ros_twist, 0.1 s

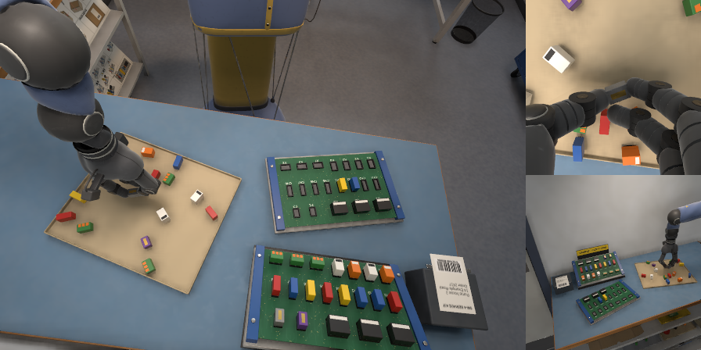R 722 -322 66, 1 0 -100, -35 -94 0, 6, tips 0 -15 175, 15 22 179, -15 4 172. Camera 986 -111 657, -42 13 -90, 12 99 9

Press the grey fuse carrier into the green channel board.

twist: {linear: {x: 0.000, y: 0.000, z: 0.000}, angular: {x: 0.00, y: 0.00, z: 0.00}}
gripper: {position: 0.000}
thumb: {thumb_x: 0.000, thumb_y: 0.000, thumb_z: 0.000}
index: {index_x: 0.000, index_y: 0.000, index_z: 0.000}
middle: {middle_x: 0.000, middle_y: 0.000, middle_z: 0.000}
